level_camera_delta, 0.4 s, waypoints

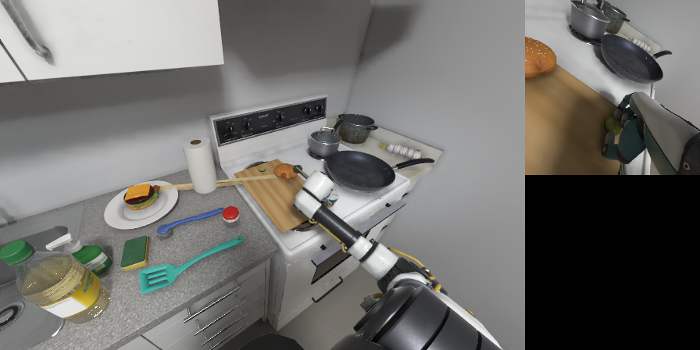R 227 567 545, -9 99 14, 79 -2 62, 17, tips 17 25 106, 17 70 107, 6 44 69, -10 41 61, -21 40 55. Base. Head -33 37. Camera 589, 0 61 79, 100 -1 0

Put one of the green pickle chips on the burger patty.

R500461500500500500499t500501500i500499499m500500501r500500501l500500501 B500500500
